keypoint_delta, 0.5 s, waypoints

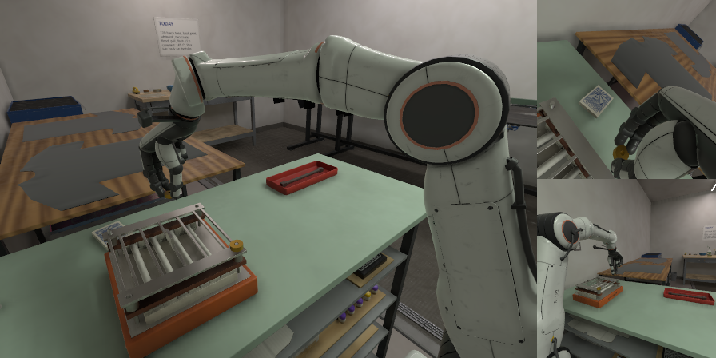R -252 305 604, 3 100 -1, -82 3 57, 16, tips 22 47 177, 34 85 178, 9 83 178, -14 60 80, -31 60 72. Base. Camera 468, -1 42 91, 100 2 0

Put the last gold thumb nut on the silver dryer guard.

R418482414486501509510500495t500513496i499493498m500494497r500500500l501499501 B500500500
